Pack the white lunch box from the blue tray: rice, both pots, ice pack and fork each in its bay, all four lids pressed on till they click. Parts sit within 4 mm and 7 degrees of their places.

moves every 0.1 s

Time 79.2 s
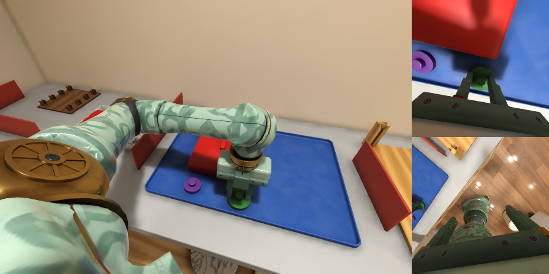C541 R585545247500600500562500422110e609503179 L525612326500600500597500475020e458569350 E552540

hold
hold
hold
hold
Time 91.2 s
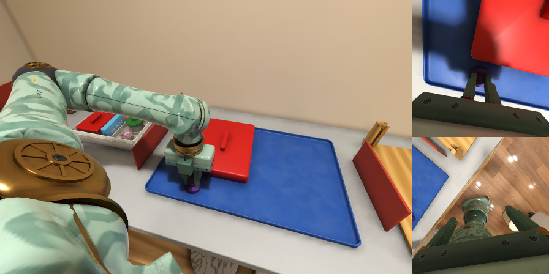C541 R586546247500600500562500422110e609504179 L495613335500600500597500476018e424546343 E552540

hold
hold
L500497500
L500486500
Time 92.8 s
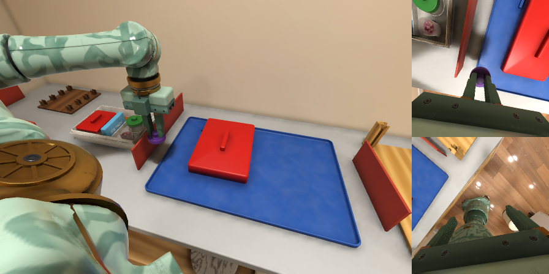C541 R586546247500600500562500422110e609504179 L469586356500600500597500476018e405532325 E552540

L460501533
L460501533
L459501533e493503491
L459501533e495506494
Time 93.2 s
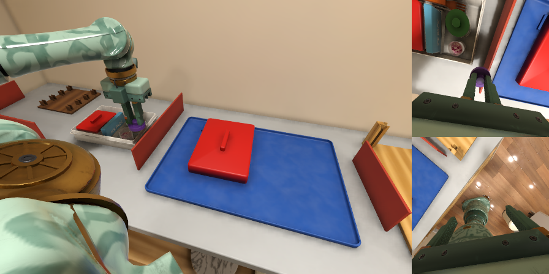C541 R586546247500600500562500422110e609504179 L451586370500600499597499476018e401531319 E552540

L461501532e498505498
L465505529501500501500e500505501
L471509524e500506502
L481514516
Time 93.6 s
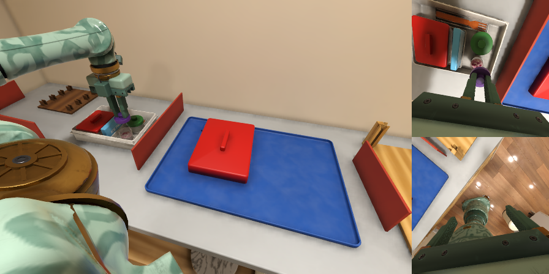C541 R586546247500600500562500422110e609504179 L437589381500600499597500476018e401534319 E552540

L492516507
L499511502
hold
L500500500
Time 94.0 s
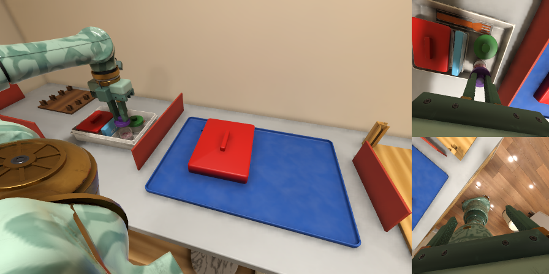C541 R586546247500600500562500422110e609504179 L436593382500600500597500476018e401535320 E552540

hold
L500501500
L501507500
L501514499
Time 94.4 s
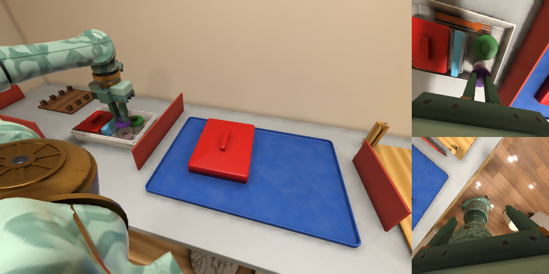C541 R586546247500600500562500422110e609504180 L436595382500600500597500476018e401535320 E552540

L500518499
L500516500
L500512500
L499508499501500500500
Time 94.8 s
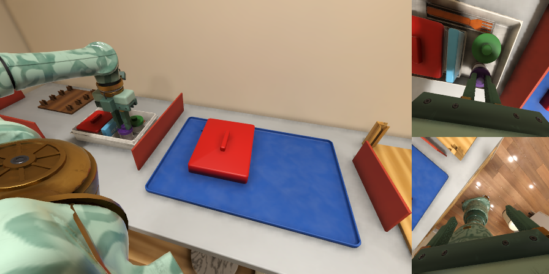C541 R586546247500600500562500422110e609504179 L436602382500600500597500476018e401536320 E552540

L499507499
L500508499
L501508500
hold
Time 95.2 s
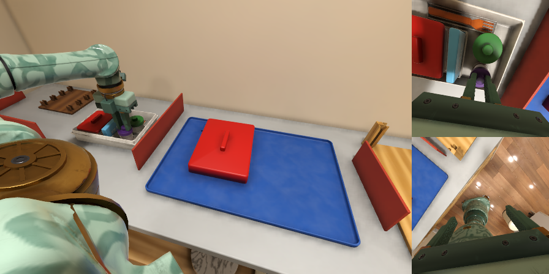C540 R586546247500600500562500422110e609504180 L436602383498600501597502476018e401536321 E552540

hold
hold
L501504500e499505499
L500496500
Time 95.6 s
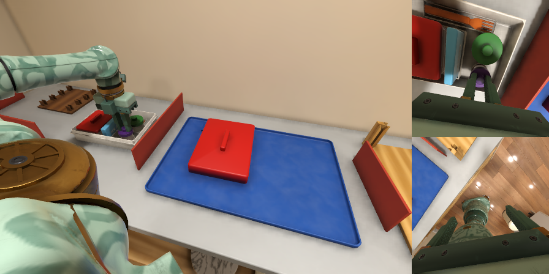C541 R586546247500600500562500422110e609504179 L436603382500600500597500476018e401536320 E552540

L500493499
L500492499
L499495500
L498498501
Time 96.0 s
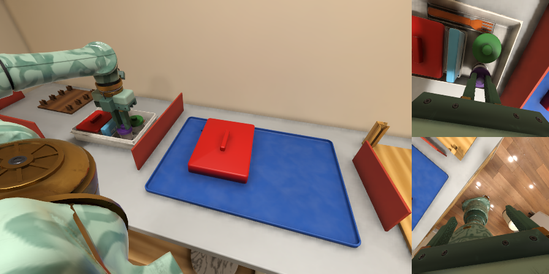C541 R586545247500600500562500422110e609504179 L436601382500600500597500476018e401536320 E552540

L498502500
L499505500
L500506500
L500506500
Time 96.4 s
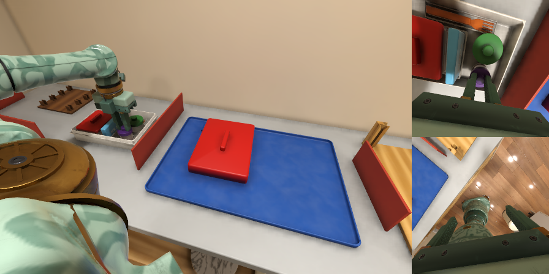C541 R586546247500600500562500422110e609504179 L436603382500600500597500476018e401537320 E552540

hold
hold
hold
L499503500
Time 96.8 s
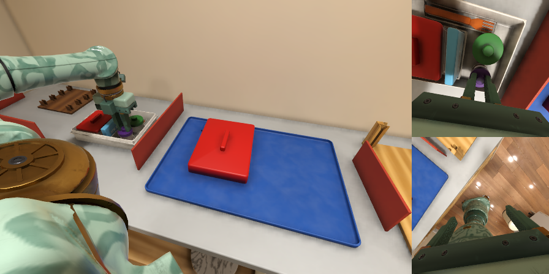C541 R586546247500600500562500422110e609504180 L436604382500600500597500476018e401537320 E552540

L499505500
L499507500
L499508500
hold
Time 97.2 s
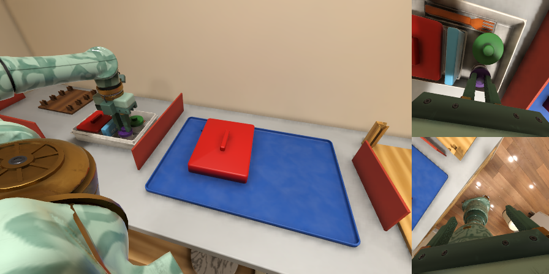C540 R586546247500600500562500422110e609504180 L436604383500600501597500476018e401537321 E552540

hold
hold
L499510500
L499511500
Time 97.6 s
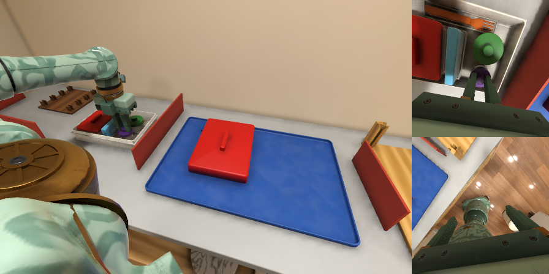C540 R586546247500600500562500422110e609504180 L436604383500600501597500476018e401537321 E552540

L499512500
L500513500
L500514500
hold
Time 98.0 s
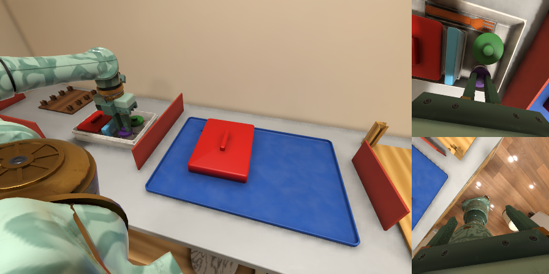C540 R586546247500600501562500422110e609504180 L436604383500600501597501476018e401537321 E552540

hold
L499510500499500500507
L499507500499500499514
L499503500
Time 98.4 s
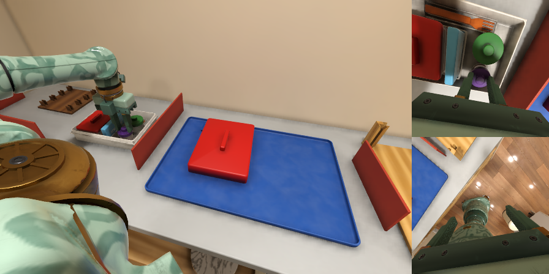C540 R586546247500600500562500422110e609504180 L436604382500600501597500476031e401536320 E552540

L500500500499500500500
L500500500
hold
hold
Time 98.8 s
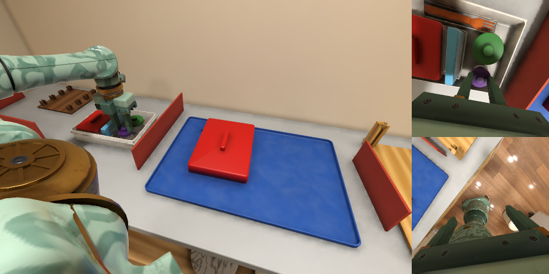C541 R586545247500600500562500422110e609504179 L436604382500600500597500476032e401536320 E552540

L500498500
L500486500
L501473500e498498497
L507465498e500498500
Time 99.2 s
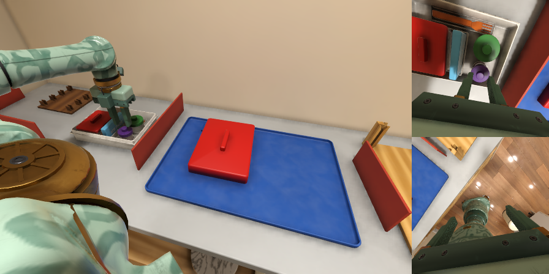C541 R586546247500600500562500422110e609504179 L436596382500600500597500476032e401536320 E552540

L514466498500502500506
L516478498500507500500
L517491498499513500512
L521498497499517500500
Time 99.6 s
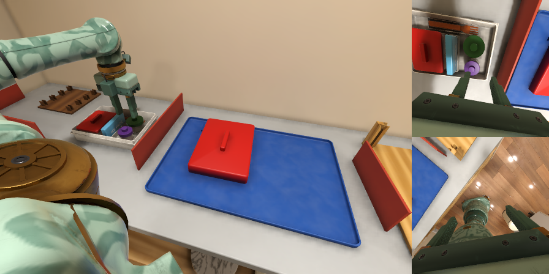C541 R586546247500600500562500422110e609504179 L443588381500600500593500464044e402535322 E552540

L528500496500518500507
L533501496500518500500
L534501496500519500507
L534500496500519500500
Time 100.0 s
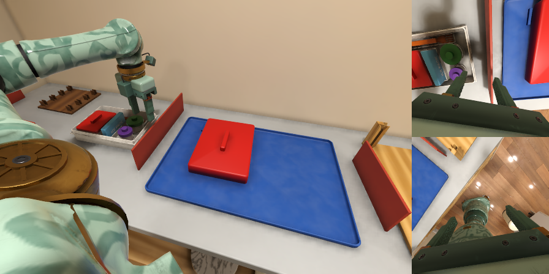C541 R586546247500600500562500422110e609504179 L457589380499600500580500440058e406536327 E552540

L533500496500518499507
L533500496500518499500
L533501496500518500506
L534501496500518500500
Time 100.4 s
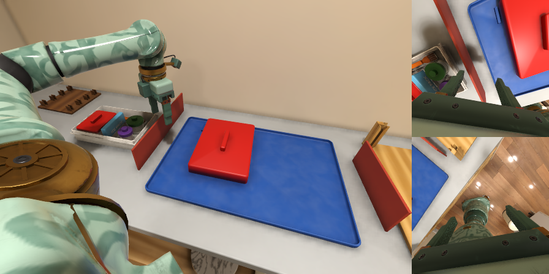C541 R586546247500600500562500422110e609504179 L471589379500600500561500421071e413539334 E552540

L534500495500518500507
L533500495500518500500
L533500496500518499507
L534500496500519499500
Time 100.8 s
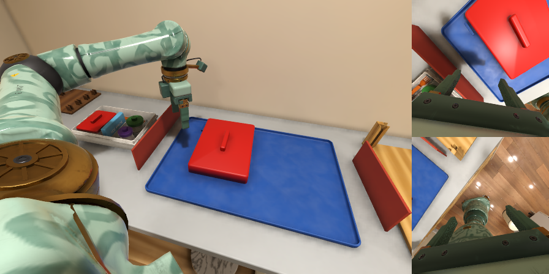C541 R586546247500600500562500422110e609504179 L486589377500600500537500407085e422542342 E552540

L533500496501519500507
L533500496501518500500
L533500496500518499506
L534500496500518499500
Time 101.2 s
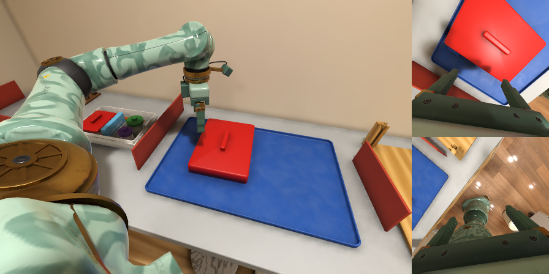C541 R586546247500600500562500422110e609504179 L500589376500600500510500401098e433545348 E552540

L533500496500518500507e528503511
L529500496501518500500
L524500497501518500505
L520501497500516499500
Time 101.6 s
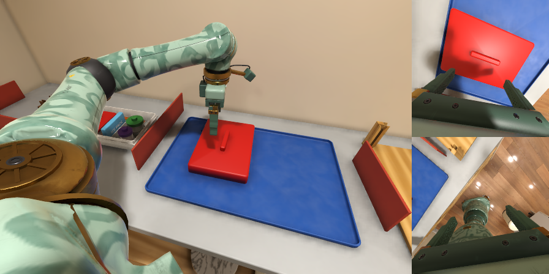C541 R586546247500600500562500422110e609504180 L512590375500600500484500401110e444547352 E552540

L517501497500512499500
L516505498500507500500
L515508498
L510506499
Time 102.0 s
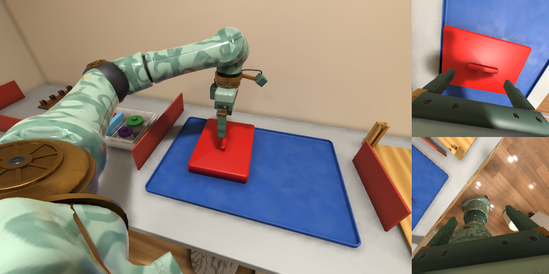C541 R586546247500600500562500422110e609504179 L519592374499600500475499403110e450549353 E552540

L503502499
hold
hold
L500508498
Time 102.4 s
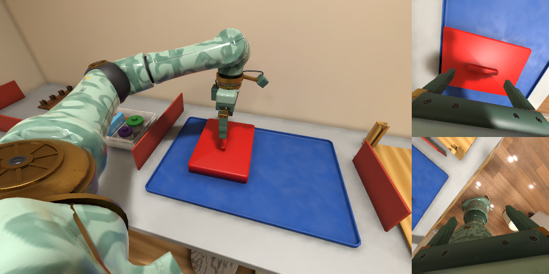C541 R586546247500600500562500422110e609504179 L519593374500600500475500403110e451549353 E552540

L499517496
L499521496
L499520497
L500518498
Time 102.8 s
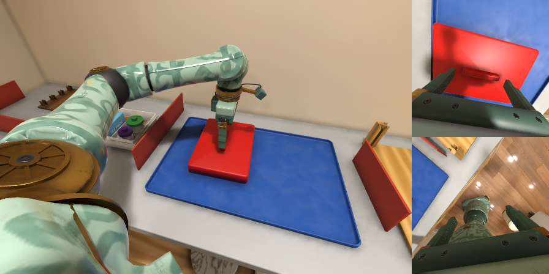C541 R586546247500600500562500422110e609504179 L519602372500600500475500403110e450552353 E552540

L500517499
L500513499
L499509500
L499505500501500499500
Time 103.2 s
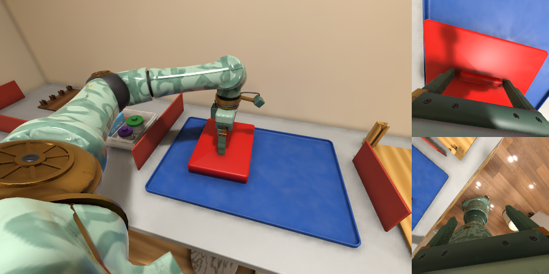C541 R586546247500600500562500422110e609504179 L519607372500600500475500403110e450554352 E552540

hold
hold
hold
L500499499500500500460
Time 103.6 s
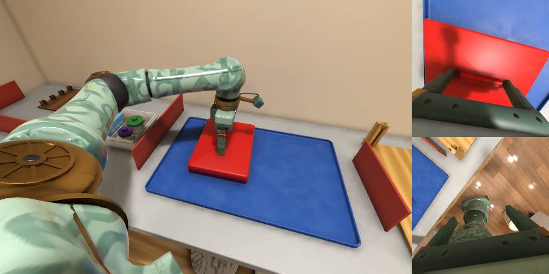C541 R586546247500600500562500422110e609504179 L519607372500600500475500403109e449554352 E552540

L500499499500500500460
L500499500500500500460
L500500500500500500490
L500500500500500500490
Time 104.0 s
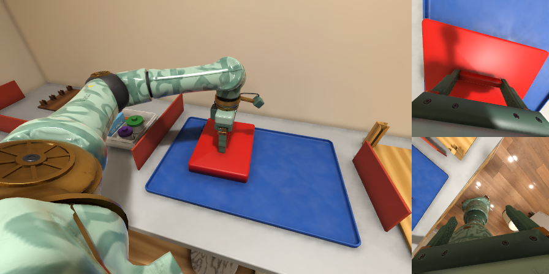C541 R586546247500600500562500422110e609504179 L519607372500600500475500403089e449554352 E552540

L500500499500500500490
L500492499
L500479500
L499466500
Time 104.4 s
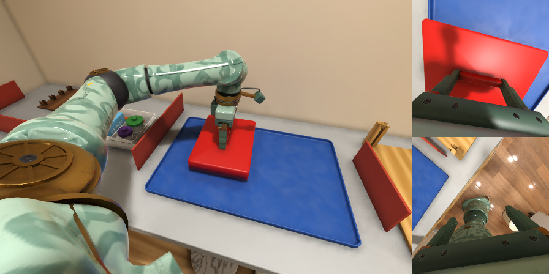C541 R586546247500600500562500422110e609504179 L519602372500600500475500403089e449553352 E552540

L499458499
L498455500
L495456501
L491464502500497500500
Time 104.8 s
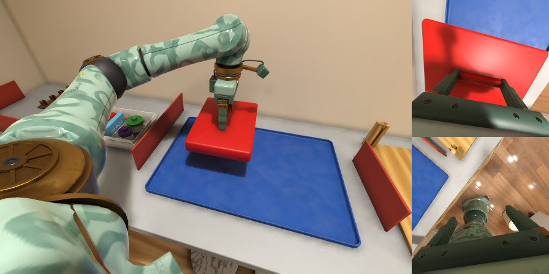C541 R586546247500600500562500422110e609504179 L518584373501600500476501403089e450546353 E552540

L487478503500491501500
L484490504499486501500
L484496504499483500500
L482499504500482500500
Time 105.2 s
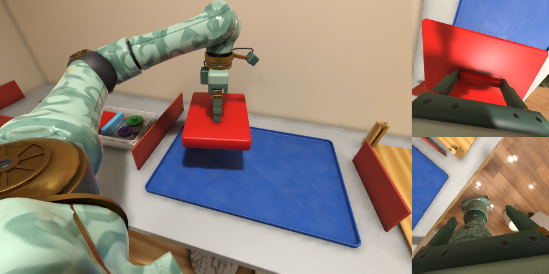C541 R586546247500600500562500422110e609504179 L511580374500600500497500400089e446543352 E552540

L480499505500482500500
L478499505500482500500
L477499505500482500500
L477500505500482501500
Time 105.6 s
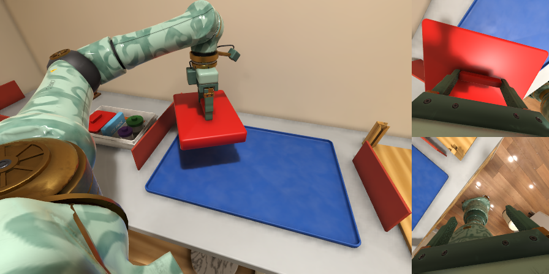C541 R586546247500600500562500422110e609504179 L502580377500600500524500403089e438542350 E552540

L478500505500482501500
L478500506500482500500
L477500506500482500500
L477500505499483500500
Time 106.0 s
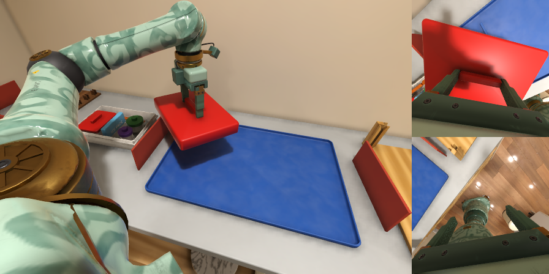C541 R586546247500600500562500422110e609504179 L492580379500600500549500413089e431542347 E552540

L478499505500483500500
L478499505500482500500
L478499505500482500500
L478500505500482500500
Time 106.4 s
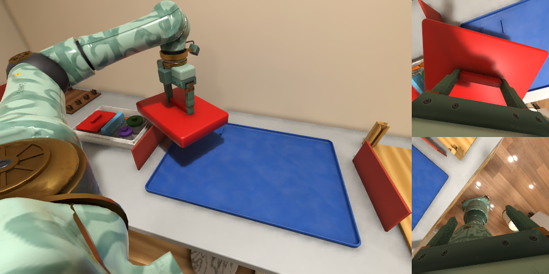C541 R586546247500600500562500422110e609504179 L483581381500600500570500429089e424541343 E552540

L478500506500482501500
L477499506500482501500
L478499505500482500500
L478500505500482500500
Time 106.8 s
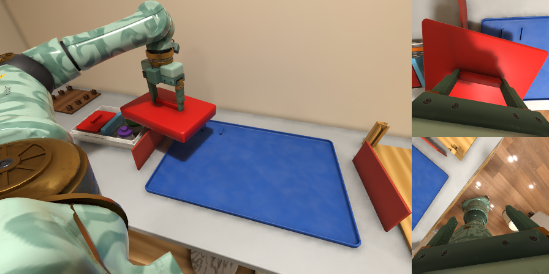C541 R586546247500600500562500422110e609504179 L473581384500600500587500451089e419541339 E552540

L477500505500483500500
L479499505500484500500
L483499504500486500500
L488499503500490500500
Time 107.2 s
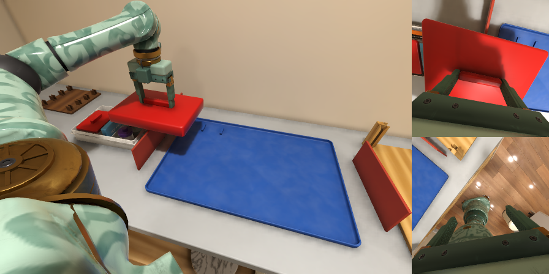C541 R586546247500600500562500422110e609504179 L465581386500600500596500471089e415540336 E552540

L492499502500494500500
L496499500500497500500
hold
hold
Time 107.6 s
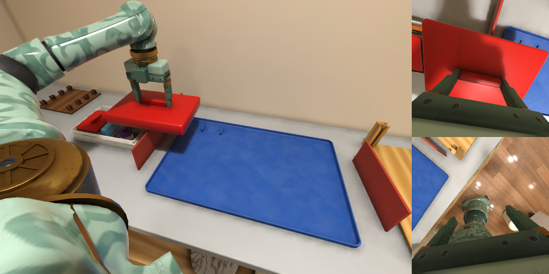C541 R586546247500600500562500422110e609504179 L464581386500600500597500475089e414540335 E552540

hold
L488499503
L474499507e491501492
L462499509500499500500e487503488
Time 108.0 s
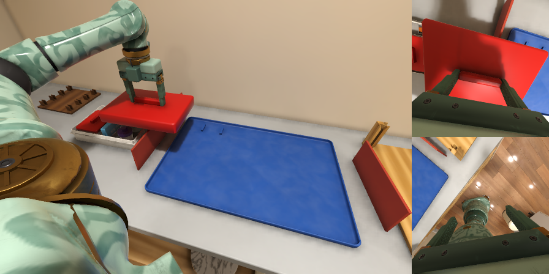C541 R586546247500600500562500422110e609503179 L457581388500600500597500475089e412540334 E552540

L458499511
L456499512
L455499511
L455499511
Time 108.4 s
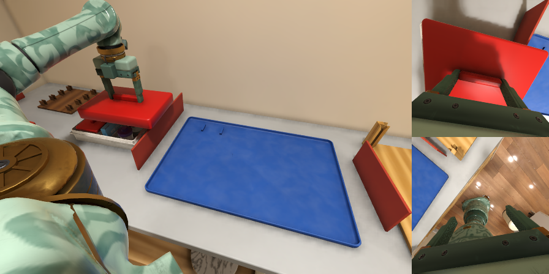C541 R586546247500600500562500422110e609504179 L438581392500600499597500476089e408540329 E552540

L456499511
L463501510e497503496
L472504507e498507497
L483512504e498506497
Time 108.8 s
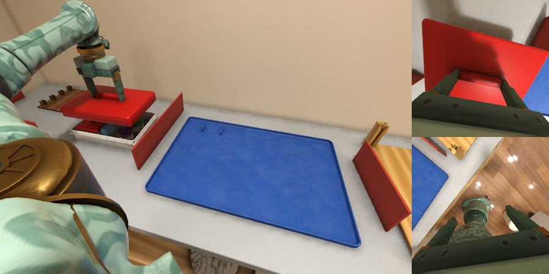C541 R586546247500600500562500422110e609504179 L424583396500600499597499476089e407542328 E552540

L493518502
L498521501
L500521500501500500500
L501519499
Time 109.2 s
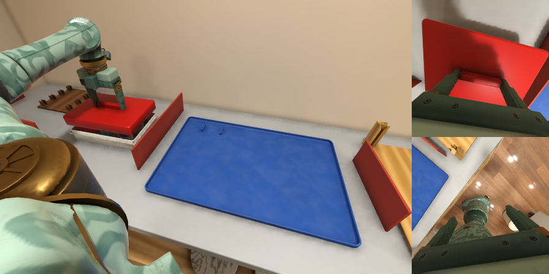C541 R586545247500600500562500422110e609504179 L422592396500600500597500476089e406543327 E552540

L500516499
L500512499
L500509500
L500507500
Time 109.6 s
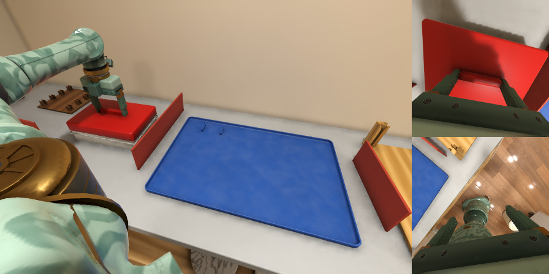C541 R586545247500600500562500422110e609504179 L423597396499600500597500476089e405543326 E552540

L500506500
L500504500
hold
hold
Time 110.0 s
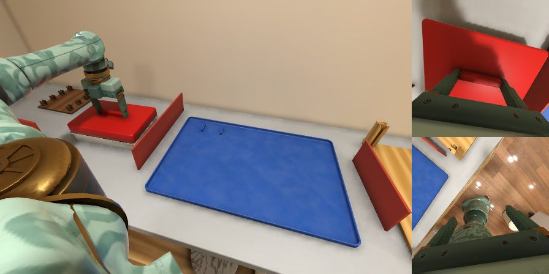C541 R586546247500600500562500422110e609504180 L423599396500600501597500476089e405543326 E552540

L500503500
L500505500
L500506501
L500508501
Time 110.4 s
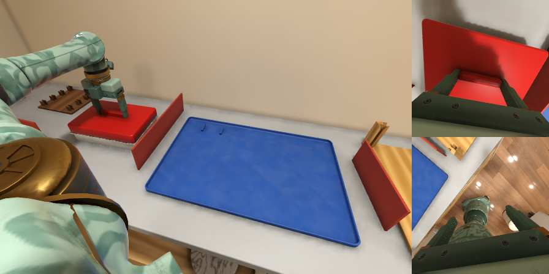C540 R586546247500600500562500422110e609504180 L422599397500600501597501476089e405543327 E552540

L500510501
L500512501
hold
hold
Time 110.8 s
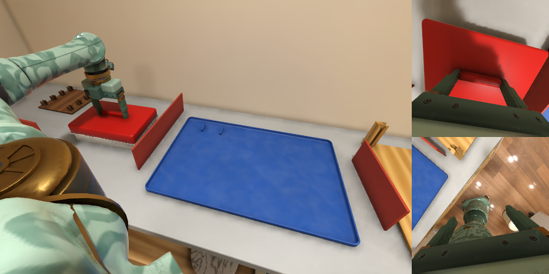C540 R586546247500600501562500422110e609504180 L422599397499600501597501476089e405543327 E552540

hold
L500508501
L500506501499500500519
L500502501
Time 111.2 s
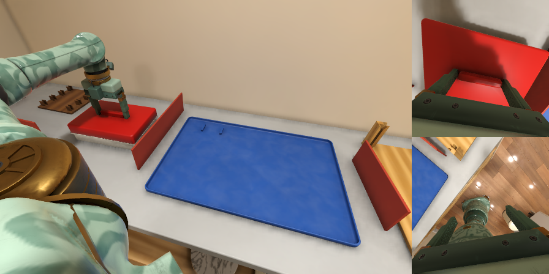C540 R586546247500600500562500422110e609504180 L423599396499600500597501476108e405543326 E552540

L500499501
L500498501
L500498500500500499500
hold
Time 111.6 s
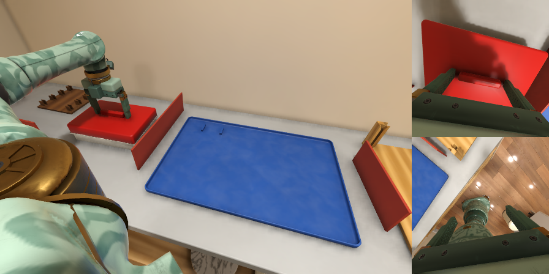C541 R586545247500600500562500422110e609503179 L423599396500600500597500476108e405543327 E552540

L500497499
L500488499e499502498
L499477498
L498469495501500500500
